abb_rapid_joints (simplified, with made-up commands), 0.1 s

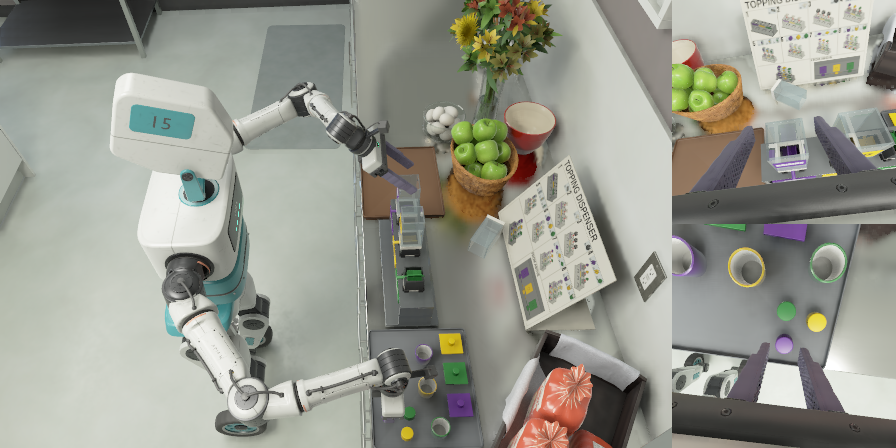R joints 84 59 -78 74 85 -96 15, 520 -443 983, 0 0 -100, -1 -100 0, 41. L joints 100 28 -72 97 60 -93 62, 611 112 1209, 70 -1 -71, -1 -100 0, 85. Torso joints 398. Base. Camera 434 -870 2283, -2 61 -79, 100 -2 -4
T_ROB_R: MoveAbsJ [84.4,59.0,-77.7,73.6,85.2,-96.4,14.6], v10, fine, tool0;
T_ROB_R: g_MoveTo 41.0;
T_ROB_L: MoveAbsJ [100.1,28.4,-71.5,96.7,60.4,-93.2,62.0], v10, fine, tool0;
T_ROB_L: g_MoveTo 84.5;
Set_torso [398.2];
Set_base [0.0,0.0,0.0];

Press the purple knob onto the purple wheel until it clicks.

T_ROB_R: MoveAbsJ [83.4,59.3,-80.7,73.8,85.8,-92.5,14.6], v150, fine, tool0;
T_ROB_L: MoveAbsJ [100.0,28.4,-71.6,96.7,60.3,-93.1,62.0], v10, fine, tool0;
T_ROB_L: g_MoveTo 44.5;
